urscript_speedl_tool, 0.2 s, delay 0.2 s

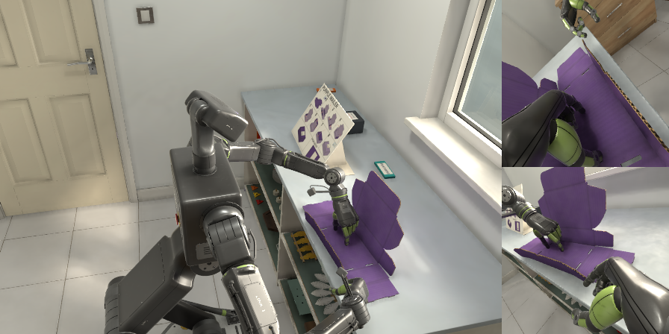R 293 1093 933, -40 66 64, 85 1 52, 26, tips 15 18 124, 15 75 125, 6 44 74, -10 40 66, -22 39 59. L 347 1128 1205, 6 100 2, -32 0 95, 46, tips 16 -6 124, 15 -89 125, 6 -43 74, -10 -41 66, -21 -40 59. Base. Camera 1905, 1 56 83, 100 -1 0

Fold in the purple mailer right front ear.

speedl(in_tool([0.006, 0.010, 0.039, 0.00, 0.00, 0.00]), a=5) # right
rq_move(202) # right
set_thumb([0.001, 0.004, -0.001]) # right
set_index([0.000, 0.006, 0.000]) # right
set_middle([0.000, 0.004, -0.002]) # right
set_ring([0.000, 0.000, 0.006]) # right
set_little([0.004, 0.000, 0.000]) # right
speedl(in_tool([0.000, 0.000, 0.000, 0.00, 0.00, 0.00]), a=5) # left
rq_move(173) # left
set_thumb([0.000, 0.000, 0.000]) # left
set_index([0.000, 0.000, 0.000]) # left
set_middle([0.000, 0.000, 0.000]) # left
set_ring([0.000, 0.000, 0.000]) # left
set_little([0.000, 0.000, 0.000]) # left
set_base([0.000, 0.000, 0.00])
